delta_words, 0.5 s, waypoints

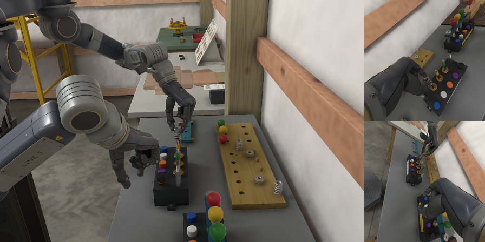R -115 385 556, 0 100 0, 48 0 88, 17, tips 15 24 124, 15 69 125, 7 43 74, -10 40 66, -21 39 59. L -29 436 871, -12 97 -21, -87 0 50, 7, tips 15 -30 124, 16 -60 126, 7 -45 63, -10 -43 56, -22 -42 51. Base. Camera 598, -2 43 90, 100 4 0

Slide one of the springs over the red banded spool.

R right 0 open 1t500500500i500500500m500500500l500500500 L down 22 tipaway 0 close 7t501487496i502513496m500500501r500500500l500500500
